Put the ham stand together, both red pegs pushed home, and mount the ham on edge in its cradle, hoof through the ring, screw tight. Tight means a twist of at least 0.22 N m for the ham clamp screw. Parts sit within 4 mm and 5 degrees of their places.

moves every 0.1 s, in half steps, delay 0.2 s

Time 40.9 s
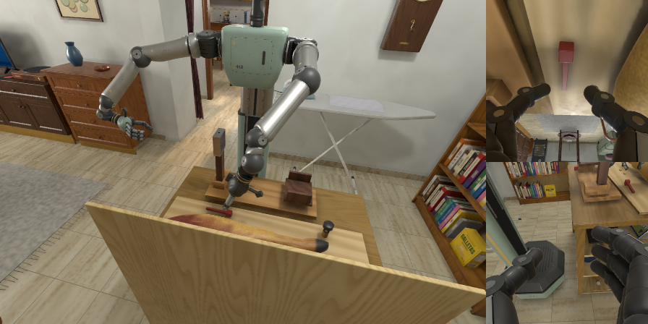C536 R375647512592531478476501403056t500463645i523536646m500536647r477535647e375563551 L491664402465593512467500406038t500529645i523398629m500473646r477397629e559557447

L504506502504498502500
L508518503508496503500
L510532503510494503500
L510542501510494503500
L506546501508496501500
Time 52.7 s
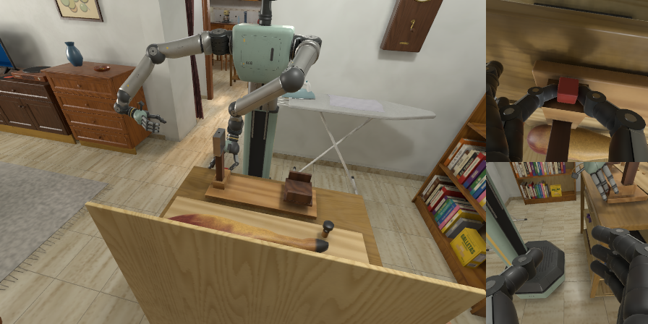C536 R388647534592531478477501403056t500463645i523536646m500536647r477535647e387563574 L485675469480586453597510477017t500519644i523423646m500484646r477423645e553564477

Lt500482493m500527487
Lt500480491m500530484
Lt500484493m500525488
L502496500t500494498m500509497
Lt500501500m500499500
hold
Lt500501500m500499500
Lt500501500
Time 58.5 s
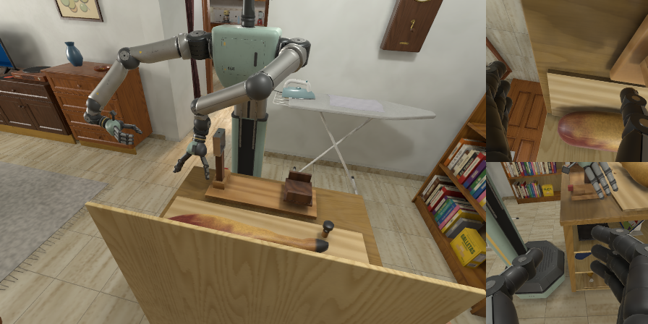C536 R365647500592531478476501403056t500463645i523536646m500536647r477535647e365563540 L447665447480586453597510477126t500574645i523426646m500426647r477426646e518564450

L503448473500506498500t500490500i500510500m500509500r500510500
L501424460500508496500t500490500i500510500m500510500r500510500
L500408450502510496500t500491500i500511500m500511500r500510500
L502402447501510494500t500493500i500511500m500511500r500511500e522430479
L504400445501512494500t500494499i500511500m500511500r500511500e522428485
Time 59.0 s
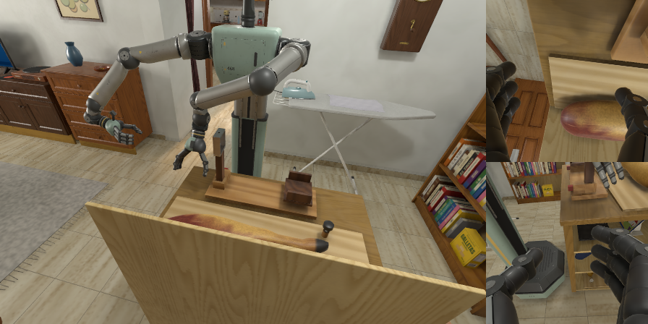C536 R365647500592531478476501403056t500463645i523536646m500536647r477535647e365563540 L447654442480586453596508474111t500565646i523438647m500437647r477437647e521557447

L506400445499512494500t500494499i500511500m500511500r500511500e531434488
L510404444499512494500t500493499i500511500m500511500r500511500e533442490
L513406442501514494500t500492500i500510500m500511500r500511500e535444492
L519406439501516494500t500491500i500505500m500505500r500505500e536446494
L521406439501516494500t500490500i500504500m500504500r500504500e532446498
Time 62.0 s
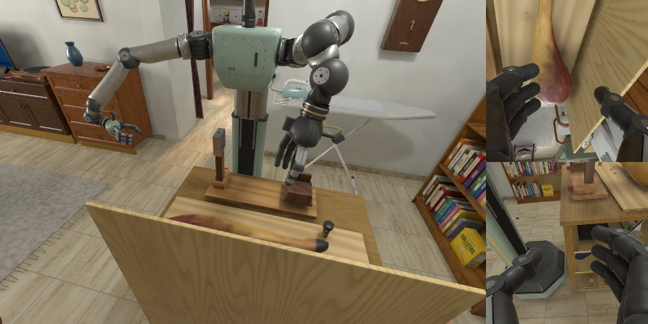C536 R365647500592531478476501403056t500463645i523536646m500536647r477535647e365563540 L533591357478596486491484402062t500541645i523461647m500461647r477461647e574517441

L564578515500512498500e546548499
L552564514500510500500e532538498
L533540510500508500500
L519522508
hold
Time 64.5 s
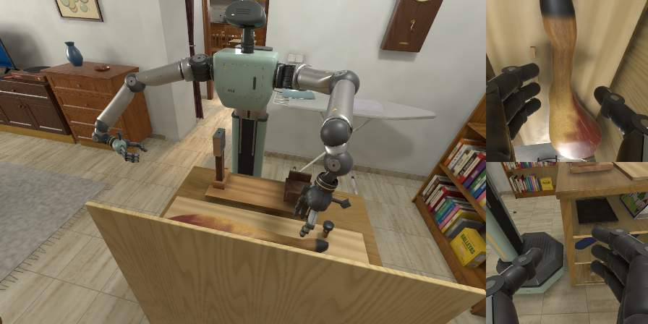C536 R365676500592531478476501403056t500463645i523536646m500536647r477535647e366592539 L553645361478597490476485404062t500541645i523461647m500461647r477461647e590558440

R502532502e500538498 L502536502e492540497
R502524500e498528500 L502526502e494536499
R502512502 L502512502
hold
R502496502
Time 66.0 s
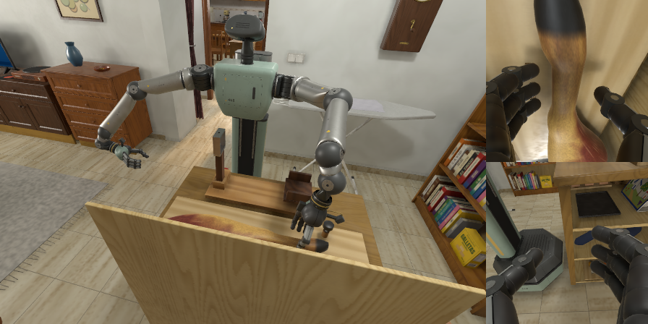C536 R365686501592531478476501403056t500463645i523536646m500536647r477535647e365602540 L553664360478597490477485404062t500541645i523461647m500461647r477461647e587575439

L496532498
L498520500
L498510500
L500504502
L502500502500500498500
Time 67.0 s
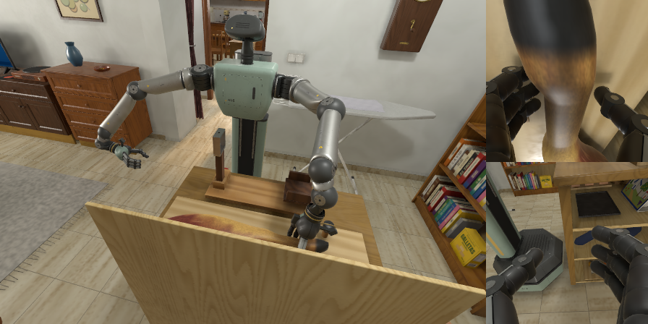C536 R365686501592531478476501403056t500463645i523536646m500536647r477535647e365602540 L551674358479597490477485404062t500541645i523461647m500461647r477461647e584580437

Rt500493500i500507500m500507500r500507500 L502496504t500495500i500505500m500505500r500505500
Rt500490500i500510500m500510500r500510500 Lt500495500i500505500m500505500r500505500
Rt500491500r500508500 Lt500495500i500505500m500505500r500505500
Ri500505500 Lt500495500i500505500m500505500r500505500
Lt500495500i500505500m500505500r500505500
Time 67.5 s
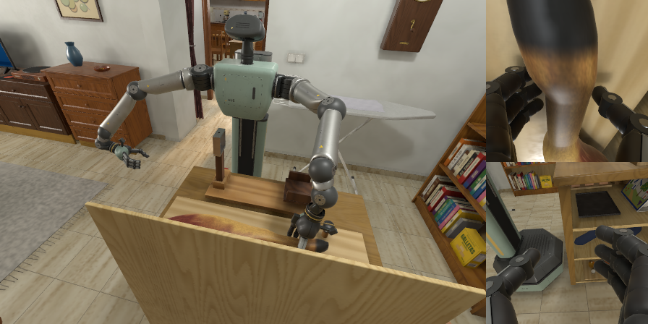C536 R365686501592531478476501403069t500456645i523543646m500543647r477543647e365602540 L551674359479597490477485404054t500537645i523465647m500466647r477466647e584580437

Lt500495500i500506500m500505500r500505500
Lt500495500i500506500m500505500r500505500
Lt500495500i500506500m500505500r500505500
Lt500494500i500506500m500505500r500505500
Lt500494500i500506500m500505500r500506500
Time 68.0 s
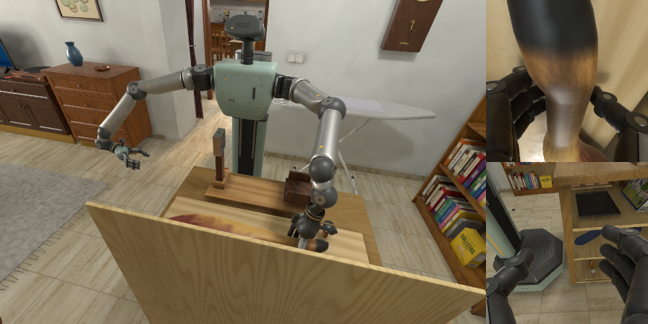C536 R365686501592531478476501403076t500452645i523546646m500546647r477546647e365602540 L551674359479597490477485404042t500531645i523472647m500472647r477472647e584580437

Lt500494500i500506500m500505500r500501500
Lt500494500i500506500m500505500
Lt500500499i500506500m500501500
Lt500494498i500503499m500503499r500505499
Lt500484494i500507497m500508497r500511497
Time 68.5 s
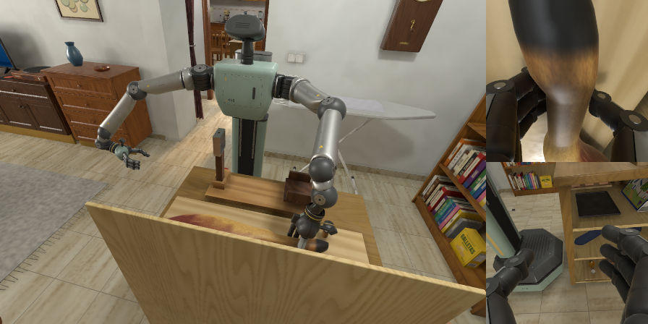C536 R365686501592531478476501403076t500452645i523546646m500546647r477546647e365602540 L551674359479597490477485404030t500525645i523480647m500478647r477474647e584580437

Lt500474489i500512495m500514495r500515495
Lt500473488i500513495m500515495r500516495
R504496502 Li500513495r500517494
R506494503496500500500 L502490504r500518495
R521486506488500501500 L503480508500498498500t500479491m500513496r500517495
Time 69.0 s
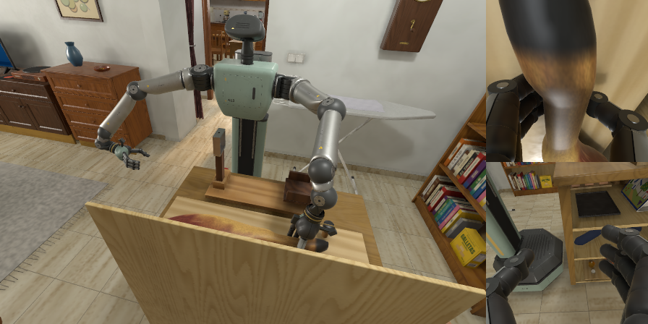C536 R365686500592531478476501403076t500452645i523546646m500546647r477546647e365602540 L551675358479597490477485404020t500519643i523485646m500481646r477477647e584580437

R543472507474500501500 L501472512498496496500
R565456508458500503500 L500462514497496494500
R586444508444500505500 L498458516499496494500
R598438509436502508500 L496456521499496492500
R600438508437504510500 L495446527499494490500
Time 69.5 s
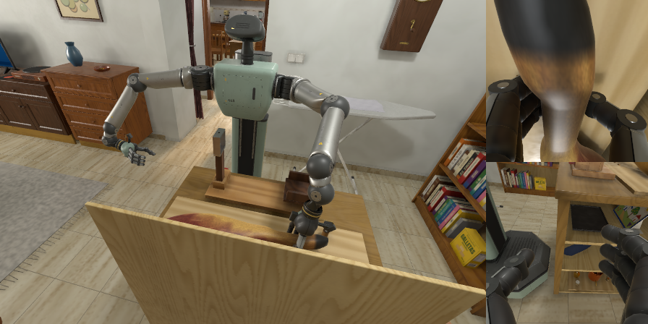C536 R376679501592526471477477406076t500452645i523546646m500546647r477546647e363595551 L550672360482598488478484404018t500517643i523485645m500482646r477478647e587577438

R600436510441504515500e529484621 L492442533501492490500
R598436511446504521500e535478609 L489444540501490490500
R599434504451500526500e539478590 L487446546501488488500
R596432491455494531500 L484442548501488488500t500481491m500513495r500518493
R592428477460484537500 L480444551501488488500
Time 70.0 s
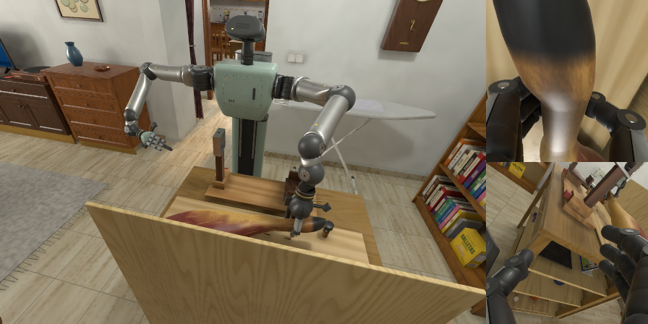C536 R404663502588519456482428433076t500452645i523546646m500546647r477546647e370589585 L548660368492599486484484403017t500517643i523486645m500482646r477478647e590569441

R582428464462476539500 L478446551501488488500
R579424454458470537500 L476448551503486488500e480468504
R575424451456466533500 L472450550503486490500e470458506
R573422451455466531500 L470450552503488490500e465450508
R571422451453468530500 L466450552501488490500e457446509
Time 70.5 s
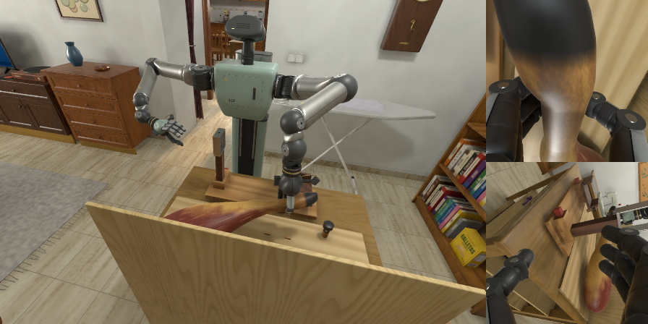C536 R428643493587533464522408468076t500452645i523546646m500546647r477546647e374584593 L543648381506599485494485401016t500517643i523486645m500483646r477478647e590560443

R573420449451468530500 L464452551501486490500e449444512
R573422449451468528500 L461452549503486492500e441444515
R569426454455468526500 L458452549505486491500t500482493i500508498e437448515
R563432456458472523500 L453452548503486490500e432448520
R549448468468480518500 L451454546503486492500e426448525
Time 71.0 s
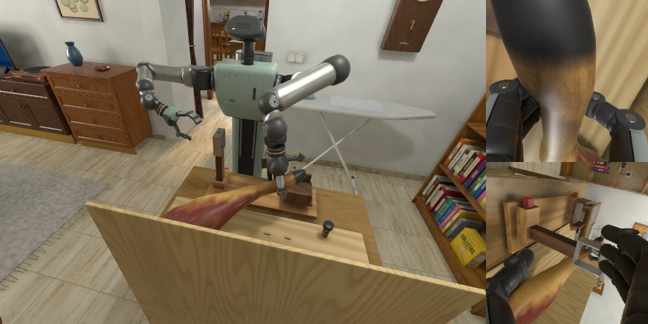C536 R448623478585545474551416520076t500452645i523546646m500546647r477546647e367586577 L536638394518597487505486401015t500516642i523487644m500484645r477479646e580546446

R528468483479488511500 L449456544503486492500e428456525
R511484495490494503500 L449456542503486492500t500481490i500509496m500510496r500514495e426462525
R500494500496498500500 L446460541503486494500e425468527
L453468532504488496500e435476526
R498500500 L464476520504492496500e448484520
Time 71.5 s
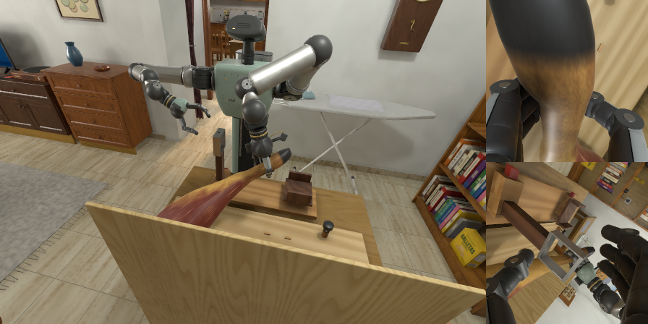C536 R457613472583550476555430545076t500452645i523546646m500546647r477546647e363584560 L526627406529595491516486402014t500515643i523487644m500484645r477478646e563533453

R500500500 L477484509e465492512
L486490502502498500500e480498504
L490494499t500484493i500509498e490500501
Le492502499
hold
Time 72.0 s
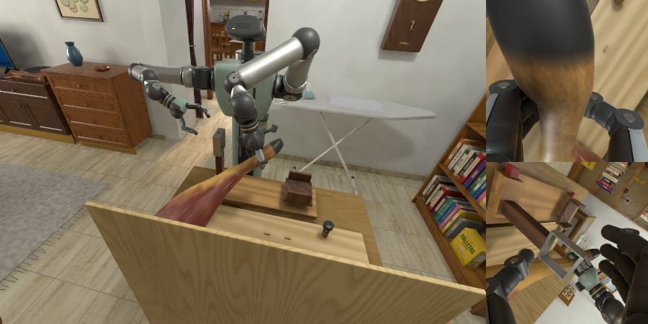C536 R457613472583550476555430545076t500452645i523546646m500546647r477546647e363584560 L521624410533594494522486403011t500513641i523488644m500484645r477479646e554528457

hold
hold
R496500502
hold
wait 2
L494494501
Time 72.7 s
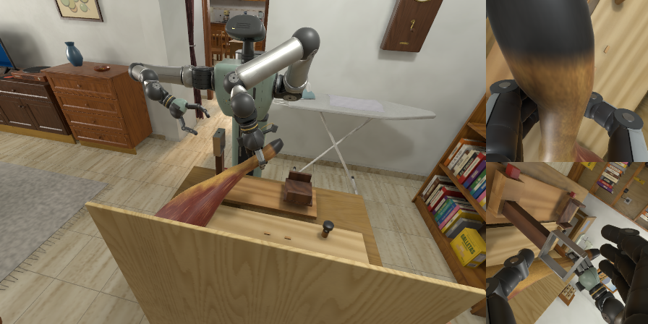C536 R456613472583550476555430545076t500452645i523546646m500546647r477546647e363584560 L521624410533594494522486403011t500513642i523487645m500484645r477479646e553528457

L498494502
L507494509
R500498502 L520492516
R506494501498498502500 L535490524t500483492e537490508
R516488498493496505500 L550486532e548486510
R535474488483488510500 L559484537e556484512
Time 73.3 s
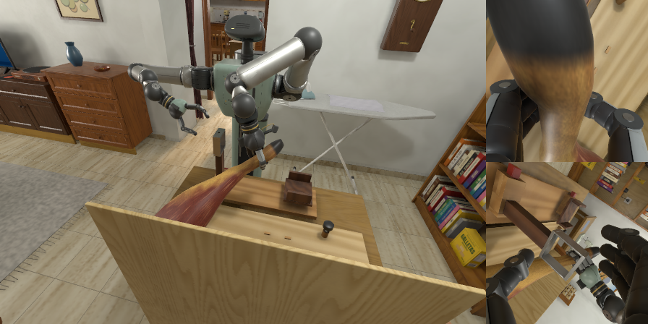C536 R456614471583550476555429544076t500452645i523546646m500546647r477546647e363584560 L522625411532594494521486403011t500514642i523487645m500485645r477479646e556528457

R552460476474480515500 L565484541e558486513
R566448464464474522500 L565486539e558488515
R577440455457470527500 L563488537e556490515
R583442450457468527500 L559488537e554492516
R587446449457464527500 L559488539e556494517
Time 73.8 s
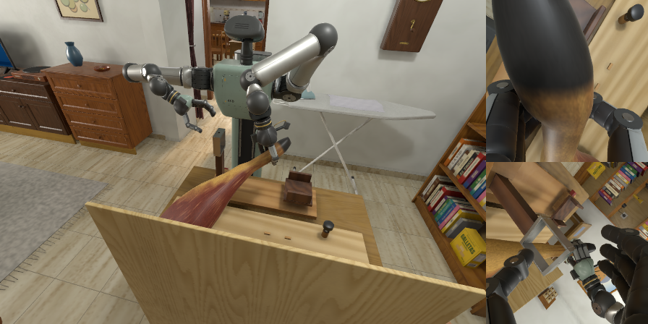C536 R467604464579557478554451568076t500452645i523546646m500546647r477546647e365577537 L537625420533594493522486404004t500512642i523484646m500491643r477486644e574524461

R589454449461464527500 L559486537e557494521
R593464451463464529500 L559486539e555496522
R595482450469462528500 L559486539e555498524
R597496448475460527500 L561488541e555500526
R595514450483460524500 L561488539e557502525
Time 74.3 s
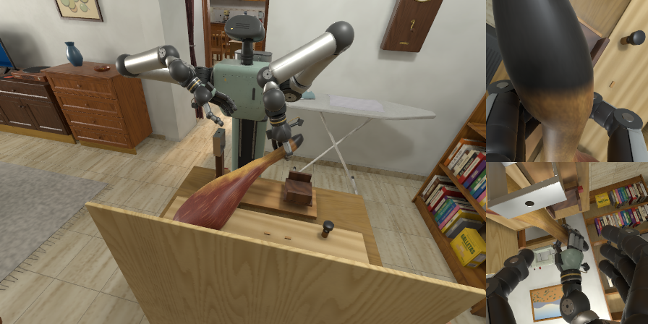C536 R490593448570569481532493595076t500452645i523546646m500546647r477546647e383558503 L550625428532594494522486404004t500512642i523484646m500491643r477486644e588523466

R591530455492460521500 L557486538e555504526
R588546457502462518500 L553486538502502500500e552506528
R584560460508464515500 L551488536e547506527
R575568467515466510500 L542488531e539506522
R571574469521466506500 L529486527e530504517
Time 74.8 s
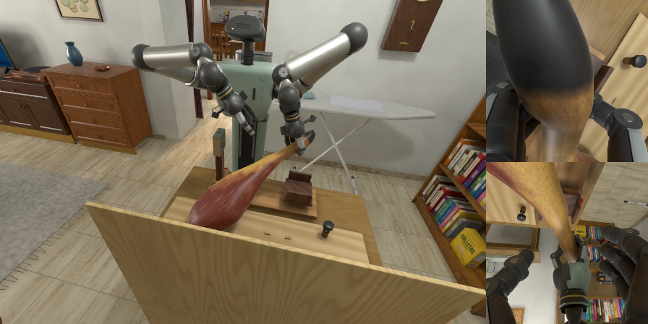C536 R512600435559580499497504600076t500452645i523546646m500546647r477546647e409549484 L563625436532594493522486404004t500512642i523484646m500491643r477486644e600524472

R565576472524468501500 L518486518e518504512
R555570475524472499500 L509486511e509500507
R540550483518480498500 Le504500504
R525528493510488497500 L503486510
R510512501
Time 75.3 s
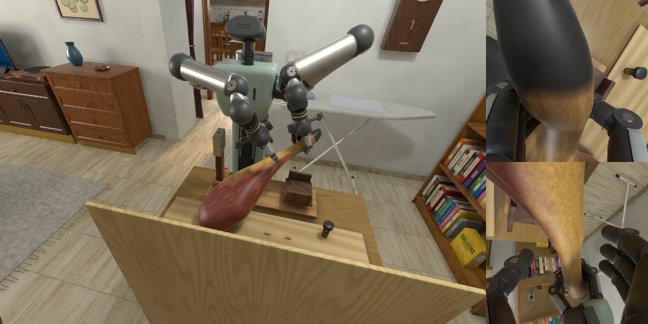C536 R531620426550580533466483593076t500452645i523546646m500546647r477546647e449554470 L569625440532594494522486404004t500512642i523484646m500491643r477486644e606526475

R500500504500500500500
hold
R499498506
R499500506
R493502509
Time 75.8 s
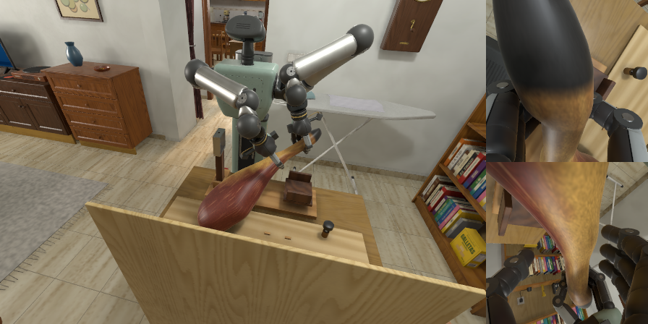C536 R534624424549577540461479590076t500452645i523546646m500546647r477546647e459558469 L569625440533594494522486404004t500512642i523484646m500491643r477486644e606525475

R490506515
R490516521500502500500
R493524525
R503528526498502500500
R511528523
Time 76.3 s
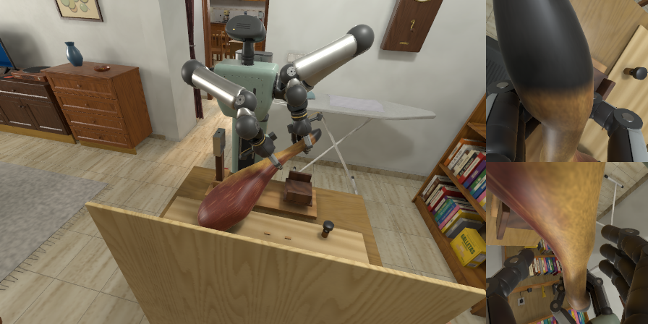C536 R533626426549577540462478590076t500452645i523546646m500546647r477546647e455559469 L569625440532594494522486404004t500512642i523484646m500491643r477486644e606526475

R515524520
R512518517
R508512513
R503504510
hold
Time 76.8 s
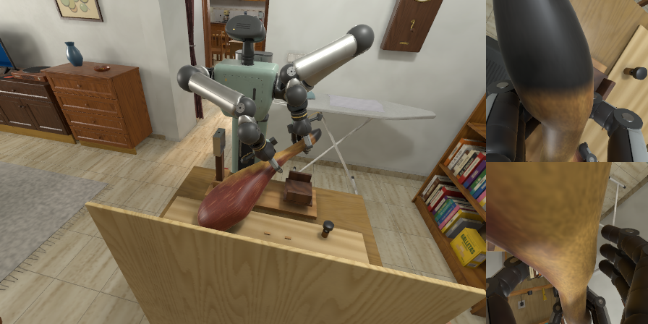C536 R536635431549578539463479590076t500452645i523546646m500546647r477546647e452564467 L569625440532594494522486404004t500512642i523484646m500491643r477486644e606526475

R501498506
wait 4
R497496506
R497494508
hold
hold
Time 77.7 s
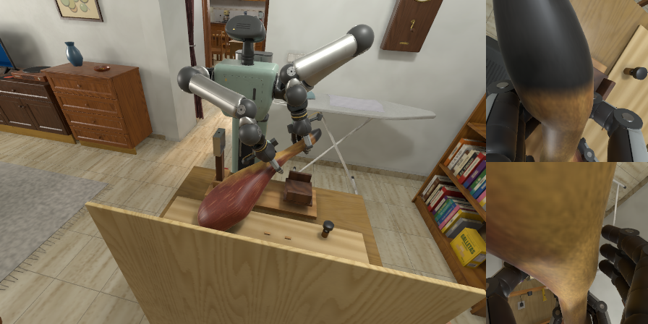C536 R536635431549578539463479590076t500452645i523546646m500546647r477546647e451564467 L569625440532594494522486404004t500512642i523484646m500491643r477486644e606526475

hold
R501498506t500504500i500497500m500497500r500497500
R500498504t500506500i500495500m500495500r500496500
R498498504498500498500t500505500i500495500r500496500
R498498504t500499500i500495500m500495500r500495500
Ri500495500m500495500r500495500
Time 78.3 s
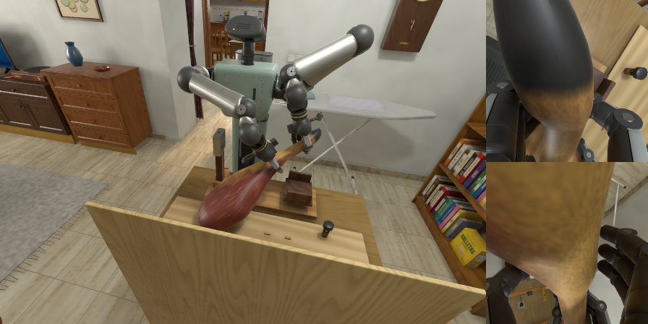C536 R536635431550578539463479590071t500454645i523543646m500543647r477543647e452564467 L569625440532594494522486404004t500512642i523484646m500491643r477486644e606526475

Ri500495500m500495500r500495500
Ri500495500m500495500r500495500
Ri500495500m500495500r500495500
Ri500495500m500495500r500495500
Ri500495500m500500499r500499500
Ri500495500m500501500
Rt500506500i500498500m500497499r500497499
Rt500518499i500493499m500490499r500491499
Rt500528495i500487497m500485497r500485497
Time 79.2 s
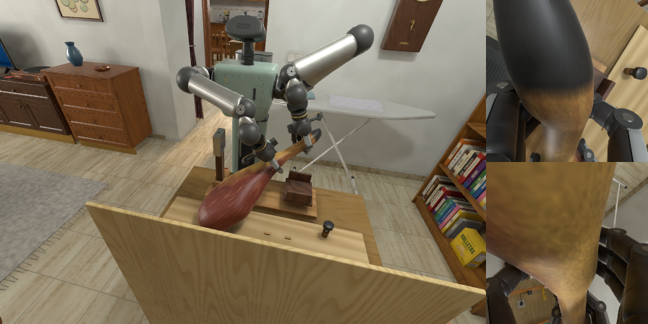C536 R536635431550578538462480590065t500453645i523533647m500536647r477535647e451564467 L569625440532594494522486404004t500512642i523484646m500491643r477486644e606526475

Rt500529494i500484496m500484497r500484496
Rt500529493i500482496m500482496r500482496
Rt500528494r500482496
hold
hold
hold
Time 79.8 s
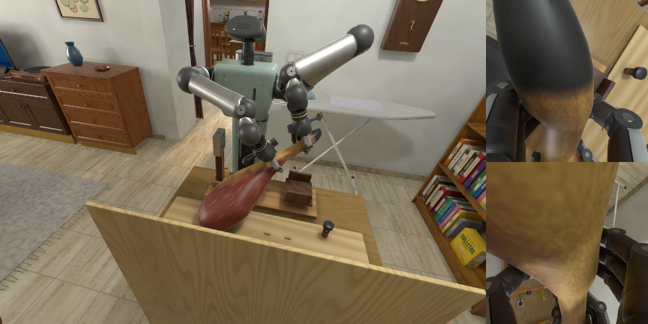C536 R537635431550578539462480590059t500458645i523532646m500534646r477534646e452564467 L569625440532594494522486404004t500512642i523484646m500491643r477486644e606526475

hold
L505496509t500492496i500507498m500501500r500503499
L505496511t500499500i500501500m500501500r500501500
L503492512502502502500t500501500i500499500m500499500r500499500
R496490502
Lt500499499i500501499m500499499r500499499
R496488502 Lt500499499i500501499m500499499r500499499
Lt500503499i500498499m500495500r500495500
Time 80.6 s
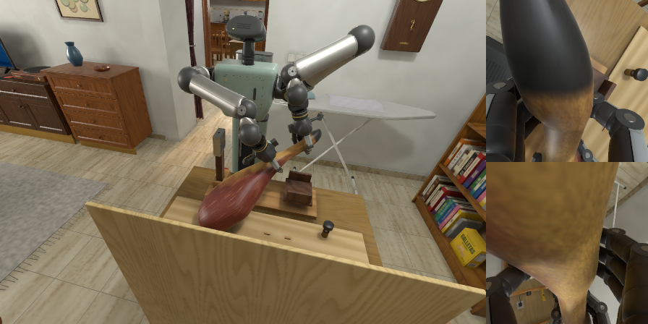C536 R537636432549578539462480590059t500458645i523532646m500534646r477534646e452564467 L570625441532595494522486404009t500516643i523480647m500489643r477484645e607526476

R496488502 Lt500511501i500493500m500486502r500488501
Lt500518501i500488500m500479503r500482502
Rt500529494i500484497m500483497r500483497 Lt500521502i500484500m500478503r500484502
Li500485500r500487501
R494482501 Lt500513501i500489500m500489501r500489500
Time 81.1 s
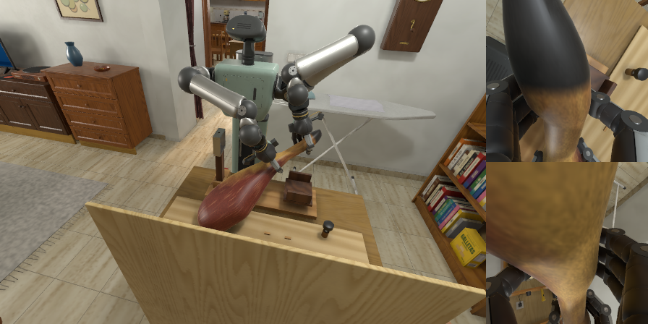C536 R537636432549578539462479590059t500457645i523532646m500534646r477534647e452565467 L570624441532595494522487403030t500525643i523473646m500477645r477473645e607526476

Lt500511500i500491500m500491500r500489500
L497498506t500509500i500494500m500492500
L497496508r500496500
L495490509t500503500r500499500
L489472507e489484511
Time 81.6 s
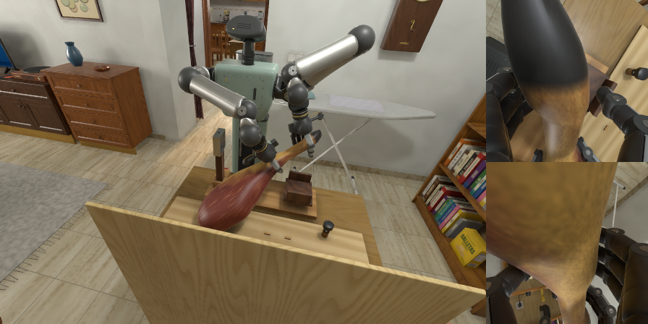C536 R537636432549578539462479590059t500457645i523532647m500534647r477534647e452565467 L570625441532595494522487403070t500545645i523456646m500457647r477455647e607526476

L483456508
L471440513
L460432521
L442448537
L426468551e453470508
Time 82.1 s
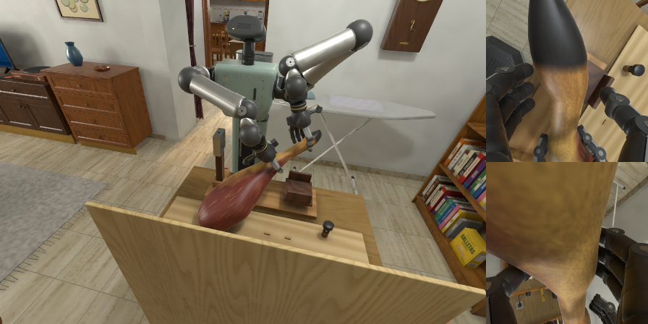C536 R537636432549578539462479590059t500457645i523532647m500534647r477534647e452565467 L567616442532595494522487403075t500547645i523455646m500454647r477454647e605521480

R492482499 L415482562e444472503
R489476495500504496500 L417492562e447478496
R478458484503506490500 L437498550
R466442472506508481500 L461498531502500502500
R453426459509510475500 L482498516
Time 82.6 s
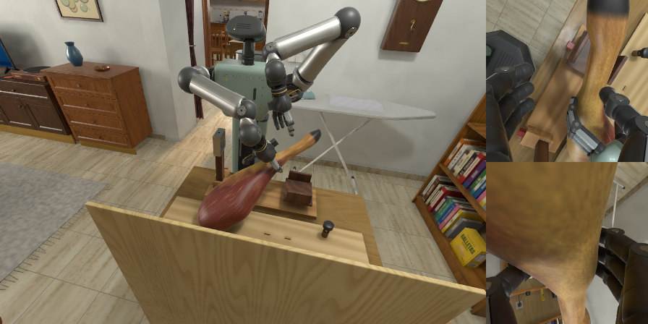C536 R537635432550577539461479590059t500457645i523532647m500534647r477534647e452565467 L548608455532594494522486403075t500547645i523455646m500454647r477454647e592513483

R442418453513510470500
R433416446512512468500
R429422446513514470500
R429428446511516471500
R433436447507520473500 L496498502
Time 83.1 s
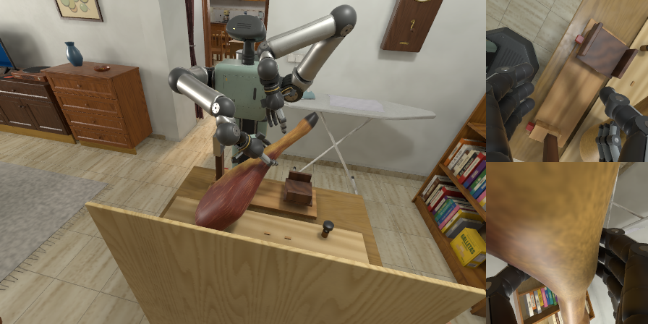C536 R527619422568560542463479590059t500457645i523532647m500534647r477534647e441566467 L543608459531595495522487403075t500547645i523455646m500454647r477454647e589512482

R440448453503524475500
R440454457501528476500
R443460460499532478500
R445464460497534478500
R447468460498534480500
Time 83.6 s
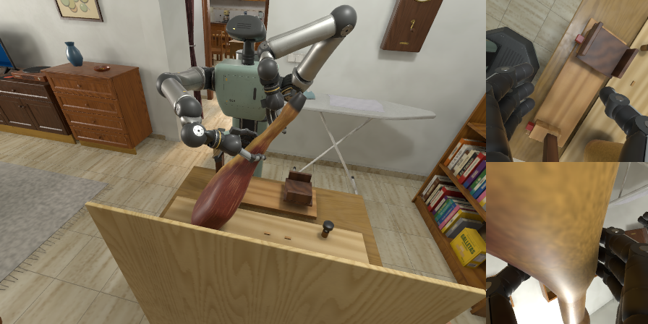C536 R514604409587538531474482595059t500457645i523532647m500534647r477534647e428572468 L543608458531595495522487403075t500547645i523455646m500454647r477454647e589512482

R449472462500536482500
R453478463500536484500
R456480465500536486500
R455482463500538486500
R456484465501536488500
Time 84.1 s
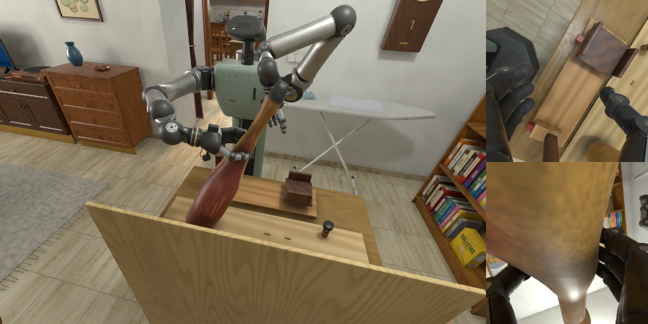C536 R503596397598521500503487599059t500457645i523532647m500534647r477534647e408589475 L543608458531595495522487403075t500547645i523455646m500454647r477454647e589512482

R456486467501536488500
R458488467503538488500
R458490465503536490500
R462492468503532492500
R471494479503526492500
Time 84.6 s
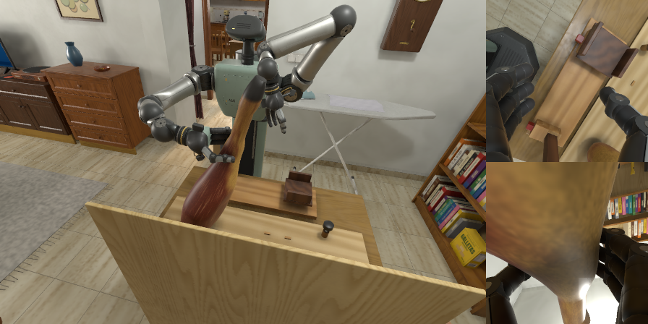C536 R494592387595511471531486594059t500458645i523532647m500534647r477534647e401600481 L543608458531595495522487403075t500547645i523455646m500454647r477454647e589512482

R478496488501518494500
R488498497502508498500
L498498504
hold
hold
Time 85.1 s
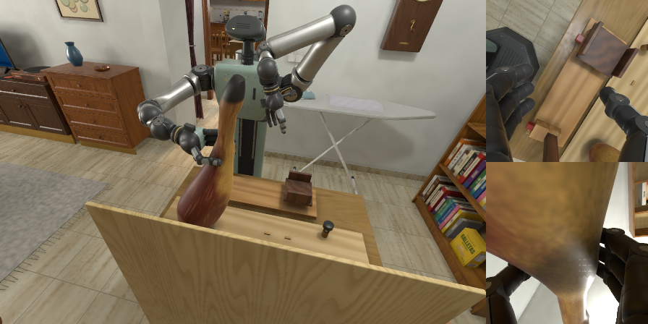C536 R489590381588506453547483587058t500458645i523532647m500534647r477534647e398606484 L543608458531595495522487403075t500547645i523455646m500454647r477454647e589512482

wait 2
L496498504
L495498505
hold
L498498502
hold
R494500503 Lt500502500i500498500m500499500r500499500
